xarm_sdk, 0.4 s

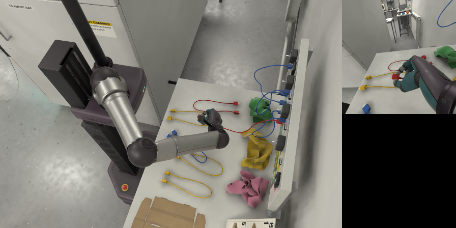R 406 105 91, -69 19 -70, 27 96 0, 6, tips 16 32 124, 16 61 125, 6 44 63, -10 42 56, -22 41 51. Base. Camera 635 -531 1276, -27 45 -85, 94 30 -14
arm.set_servo_cartesian([405.5, 104.9, 90.6, 179.8, -45.4, 164.4])
arm.set_gripper_position(49)
arm.move_thumb(15.6, 32.2, 124.3)
arm.move_index(16.0, 61.4, 125.5)
arm.move_middle(6.4, 44.0, 63.4)
arm.move_ring(-10.1, 41.8, 56.2)
arm.move_little(-21.6, 41.5, 51.2)
base.move(0.0, 0.0, 0.0)

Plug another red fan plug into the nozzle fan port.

arm.set_servo_cartesian([420.8, 121.7, 171.2, 178.3, -46.7, 136.9])
arm.set_gripper_position(0)
arm.move_thumb(15.7, 41.6, 121.4)
arm.move_index(16.5, 52.2, 122.5)
arm.move_middle(6.4, 44.8, 63.0)
arm.move_ring(-10.0, 43.3, 55.6)
arm.move_little(-21.2, 41.5, 51.0)
